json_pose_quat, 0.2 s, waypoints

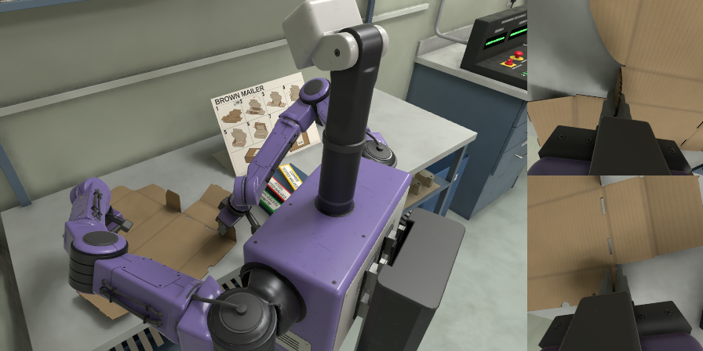R 434 -124 33, 44 4 -90, 0 -100 -4, 7. L 635 118 36, -3 -4 -100, 0 -100 4, 7. Base. Camera -123 469 856, 45 -65 -61, -83 -56 -1
{"right": {"position": [0.434, -0.124, 0.033], "rotation": [0.020, -0.974, 0.004, -0.224], "gripper": 0.007}, "left": {"position": [0.635, 0.118, 0.036], "rotation": [0.019, 1.000, -0.001, -0.017], "gripper": 0.007}, "base": [0.000, 0.000, 0.000]}

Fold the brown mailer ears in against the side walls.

{"right": {"position": [0.439, -0.125, 0.035], "rotation": [0.017, -0.987, 0.005, -0.159], "gripper": 0.000}, "left": {"rotation": [0.019, 1.000, -0.001, -0.018], "gripper": 0.000}}
